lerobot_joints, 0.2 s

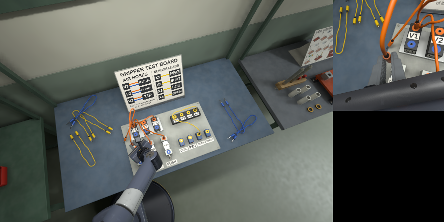R joints 46 15 106 52 59 -104, 429 -166 172, 60 35 -72, 50 -87 0, 13. Torso joints 438. Base. Camera 210 -249 1086, 35 -16 -92, -34 -94 3
{"j1.pos": 46.2, "j2.pos": 15.2, "j3.pos": 106.0, "j4.pos": 52.1, "j5.pos": 59.2, "j6.pos": -104.4, "grip.pos": 11, "t1.pos": 438.0, "forward.pos": 0.0, "left.pos": 0.0, "turn_left.pos": 0.0}

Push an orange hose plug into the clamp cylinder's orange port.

{"j1.pos": 47.4, "j2.pos": 20.3, "j3.pos": 107.7, "j4.pos": 54.9, "j5.pos": 55.7, "j6.pos": -111.3, "grip.pos": 0, "t1.pos": 438.0, "forward.pos": 0.0, "left.pos": 0.0, "turn_left.pos": 0.0}
